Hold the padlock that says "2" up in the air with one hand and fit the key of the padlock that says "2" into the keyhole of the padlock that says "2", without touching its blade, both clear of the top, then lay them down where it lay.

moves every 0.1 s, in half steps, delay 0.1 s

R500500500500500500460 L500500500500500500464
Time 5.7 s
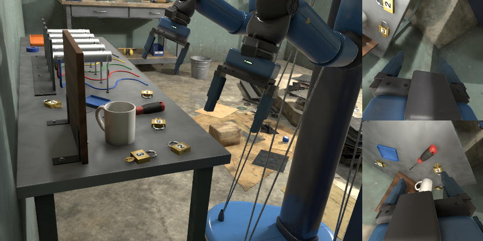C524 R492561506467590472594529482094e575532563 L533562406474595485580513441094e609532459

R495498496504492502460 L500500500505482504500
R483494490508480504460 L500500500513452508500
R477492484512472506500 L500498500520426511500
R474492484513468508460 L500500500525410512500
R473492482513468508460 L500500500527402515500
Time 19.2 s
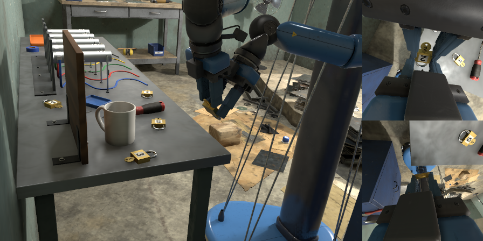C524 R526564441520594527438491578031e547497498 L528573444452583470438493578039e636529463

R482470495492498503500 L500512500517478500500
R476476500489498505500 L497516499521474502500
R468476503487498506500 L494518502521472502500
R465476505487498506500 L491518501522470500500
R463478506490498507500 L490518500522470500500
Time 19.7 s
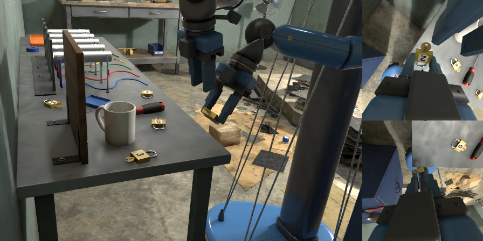C524 R519555440516597519437495577031e545499500 L528577444457586474425482563039e633530463

R463480506488498508500 L492520498522470500500
R465480505487500509500 L489518498522470500500
R463480506487500509500 L489518498523470499500
R465480505487498509500 L487516499522468497500
R466482507487498509500 L486514500522470497500
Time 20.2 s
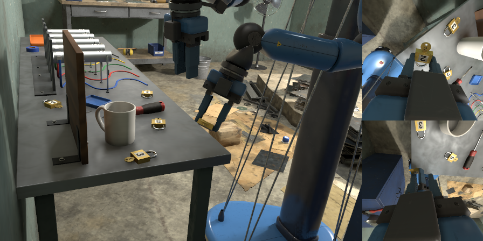C524 R509549441508599508436499577031e543503506 L525583444464592482410472533039e625531464

R466482507487498509500 L483512500522470497500
R467482505487498509500 L482512498519470496500
R469482504488500511500 L482512498519470496500
R471482503488500511500 L481510501521470495500
R473484504488498511500 L480508499521470495500
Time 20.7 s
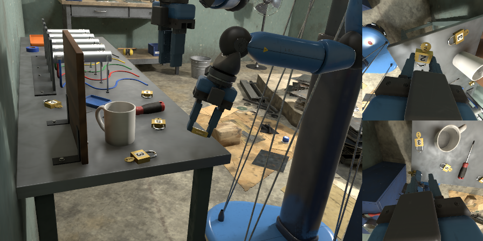C524 R500544443499600495435503576031e542507511 L520587444472595491404471500039e615532463

R472486505488498511500 L479508498521470495500
R473486504488500511500 L478508500522470492500
R476488504488500511500 L477506501522470492500
R478488503488498511500 L477506501520470491500
R479488505487498509500 L478506500520470491500
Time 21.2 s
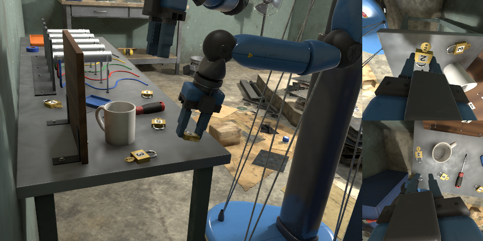C524 R492540444489598483434505575031e542510515 L514590443478598504408481467039e604532460

R481490504487500509500 L480506499519470492500
R483492504490500510500 L484508501519470489500
R485492503491498511500 L488512501518472490500
R489496502491498511500 L493520500511484495500
R495500503491500508500 L498526501503494498500
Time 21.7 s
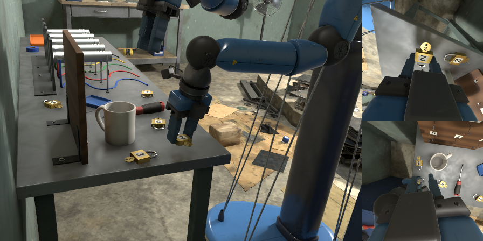C524 R487538445480594472432507573031e543513520 L509593443485597517420498440039e594530457

R501502504495500506500 L501524502
R502502503 L503516501500500500500
R503502501498500501500 L503508501
L500502500
hold
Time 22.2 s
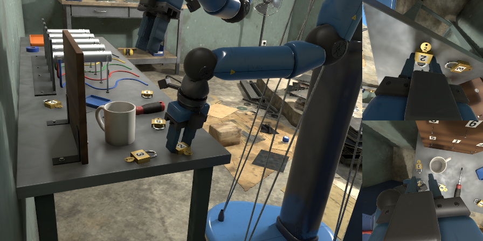C524 R487538445476592468432507573031e545516523 L509598444485597519422500437039e593530456

hold
L500500500500500500519
hold
hold
hold
hold
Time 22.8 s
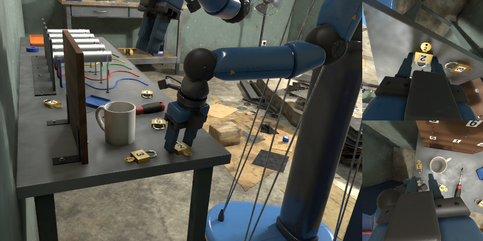C524 R487538445476592468432508573031e545516523 L509598444485597519422500438056e593530456

hold
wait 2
L503476498
L508458497498500501500
L523466506489504502500
L543478514480508502500
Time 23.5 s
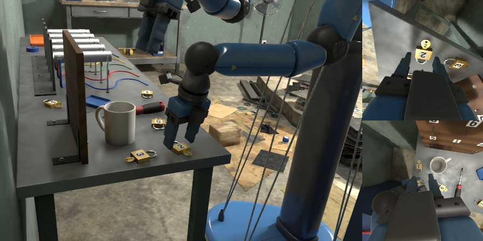C524 R486538445476592468432508573031e545516523 L509594443485597518422499438058e594530457

L559472515484508501500
L563456515
L549438505507496500500
L532424493515492497500
L521426488517494496500
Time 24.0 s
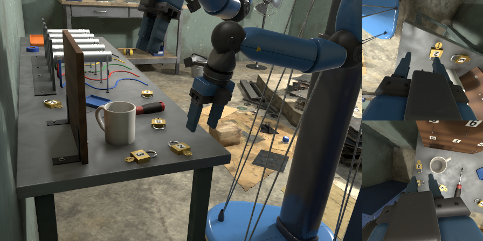C524 R487538445476591468432508573031e545516523 L523583446484598511420493440058e609532461

L514436493512496497500
L508462497506498498500
hold
hold
hold
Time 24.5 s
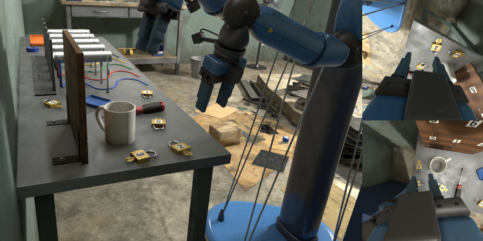C524 R486538445476592468432508573031e545516523 L527570445485597519422500437058e608532461

hold
hold
hold
hold
hold
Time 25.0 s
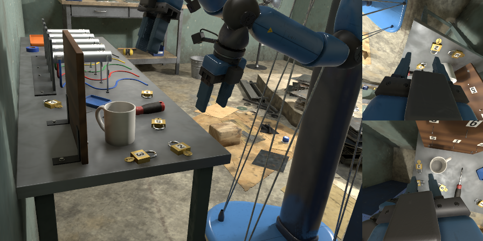C524 R487538445476592468432508573031e545516523 L527570445485597519422500437058e608532461

hold
hold
hold
hold
hold
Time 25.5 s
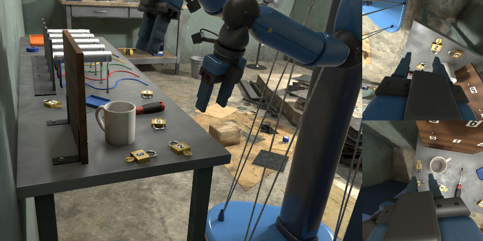C524 R487538445476592468432508573031e545516523 L527570445485597519422500437058e608532461

done
